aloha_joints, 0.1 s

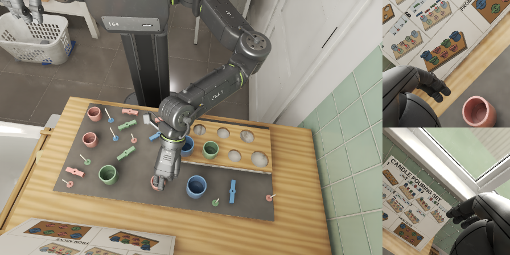R joints 162 5 -126 72 123 -81 62, 492 -25 508, 10 -6 -99, 97 -23 11, 81, tips 13 -10 103, 18 89 104, 3 90 105, -11 90 102, -24 88 86. L joints 83 36 -85 88 60 -62 42, 629 122 95, -1 0 -100, -97 26 1, 63, tips 13 -1 104, 20 -77 105, 5 -77 105, -8 -34 55, -18 -32 49. Torso joints 706. Base. Camera 822 157 713, -48 7 -87, 3 100 6
[1.445, 0.630, -1.484, 1.535, 1.050, -1.079, 0.741, 0.78, 0.013, -0.001, 0.104, 0.020, -0.077, 0.105, 0.005, -0.077, 0.105, -0.008, -0.034, 0.055, -0.018, -0.032, 0.049, 2.823, 0.085, -2.191, 1.252, 2.145, -1.416, 1.077, 1.00, 0.013, -0.010, 0.103, 0.018, 0.089, 0.104, 0.003, 0.090, 0.105, -0.011, 0.090, 0.102, -0.024, 0.088, 0.086, 0.706, 0.000, 0.000, 0.000]

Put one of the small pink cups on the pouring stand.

[1.396, 0.555, -1.505, 1.455, 0.984, -1.026, 0.772, 0.78, 0.013, -0.001, 0.105, 0.020, -0.076, 0.105, 0.005, -0.077, 0.105, -0.008, -0.035, 0.055, -0.018, -0.032, 0.050, 2.823, 0.084, -2.190, 1.252, 2.146, -1.416, 1.078, 1.00, 0.013, -0.010, 0.103, 0.018, 0.089, 0.104, 0.003, 0.089, 0.105, -0.011, 0.090, 0.102, -0.024, 0.088, 0.086, 0.706, 0.000, 0.000, 0.000]
